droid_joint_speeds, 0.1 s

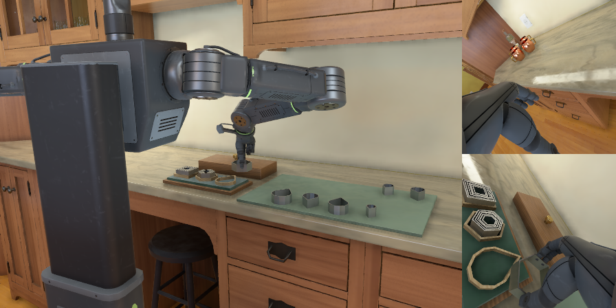R joints 80 49 -103 121 39 -56 65, 475 -108 92, 0 0 -100, 91 41 0, 55, tips 12 5 105, 20 72 105, 6 72 105, -9 36 47, -18 35 42. L joints 90 130 -93 132 58 -64 55, 269 541 201, 0 0 -100, -71 -70 0, 81, tips 13 10 103, 18 -89 104, 3 -90 105, -11 -90 102, -24 -88 86. Torso joints 842. Base. Camera -660 -617 403, 88 42 -22, 43 -90 -3

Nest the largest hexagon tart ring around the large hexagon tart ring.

[-0.03, -0.81, 0.09, -0.33, 0.03, -0.43, 0.36, 0.51, 0.000, 0.000, 0.000, 0.000, 0.000, 0.000, 0.000, 0.000, 0.000, 0.000, 0.000, 0.000, 0.000, 0.000, 0.000, 0.00, 0.00, 0.01, 0.00, 0.01, -0.01, -0.01, 0.00, 0.000, 0.000, 0.000, 0.000, 0.000, 0.000, 0.000, 0.000, 0.000, 0.000, 0.000, 0.000, 0.000, 0.000, 0.000, -0.003, 0.000, 0.000, 0.00]
